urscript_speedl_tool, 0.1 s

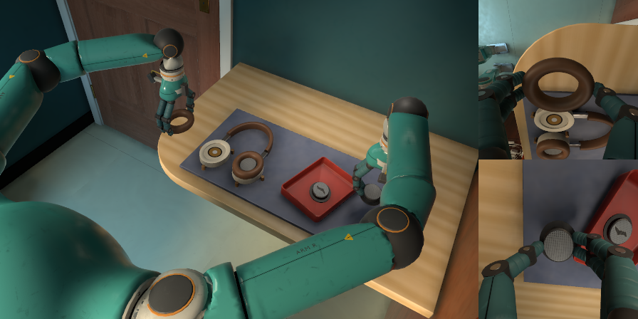R 339 728 599, -2 100 -1, -93 -1 36, 38, tips 0 -28 145, 12 26 147, -12 27 147. L -154 726 844, 1 100 0, 54 0 84, 87, tips 0 54 145, 12 -50 147, -12 -50 147. Base. Camera 816, 2 72 69, 100 -2 0

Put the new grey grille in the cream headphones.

speedl(in_tool([-0.015, 0.207, 0.008, 0.00, -0.05, 0.06]), a=5) # right
rq_move(209) # right
set_thumb([0.000, 0.000, 0.000]) # right
set_index([0.000, 0.000, 0.000]) # right
set_middle([0.000, 0.000, 0.000]) # right
speedl(in_tool([0.000, 0.000, 0.000, 0.00, 0.00, 0.00]), a=5) # left
rq_move(109) # left
set_thumb([0.000, 0.000, 0.000]) # left
set_index([0.000, 0.000, 0.000]) # left
set_middle([0.000, 0.000, 0.000]) # left
set_base([0.000, 0.000, 0.00])
